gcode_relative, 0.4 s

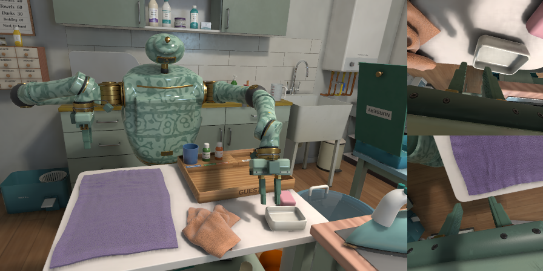R 353 -325 152, 0 0 -100, 100 -4 0, 49. L 764 193 77, 43 -11 -90, 25 97 0, 31. Base. Camera 1315 -214 495, -89 31 -32, 32 95 4

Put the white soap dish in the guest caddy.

T2 G91 G1 X-1.2 Y-0.6 Z-28.9
